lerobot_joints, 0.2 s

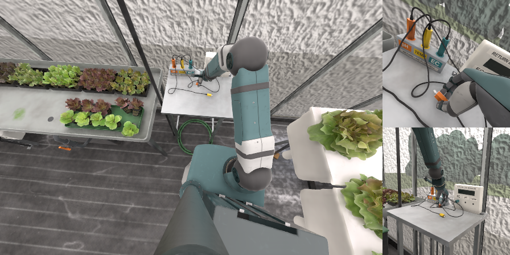R joints -25 49 97 0 26, 605 290 41, -12 23 -96, 99 8 -11, 13, tips 16 32 124, 23 62 125, 7 59 124. Torso joints 697. Camera -6 188 773, 35 9 -93, 25 -97 0
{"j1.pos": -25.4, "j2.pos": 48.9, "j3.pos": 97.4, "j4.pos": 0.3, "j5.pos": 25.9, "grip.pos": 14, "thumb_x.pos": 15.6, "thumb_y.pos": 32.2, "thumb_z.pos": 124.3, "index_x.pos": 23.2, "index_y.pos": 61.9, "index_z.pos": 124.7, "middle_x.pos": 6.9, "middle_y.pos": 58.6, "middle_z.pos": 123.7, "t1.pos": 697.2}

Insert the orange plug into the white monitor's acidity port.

{"j1.pos": -22.6, "j2.pos": 43.9, "j3.pos": 97.7, "j4.pos": 9.0, "j5.pos": 36.1, "grip.pos": 0, "thumb_x.pos": 17.6, "thumb_y.pos": 48.8, "thumb_z.pos": 119.2, "index_x.pos": 22.4, "index_y.pos": 55.4, "index_z.pos": 122.6, "middle_x.pos": 5.9, "middle_y.pos": 52.5, "middle_z.pos": 121.4, "t1.pos": 697.4}
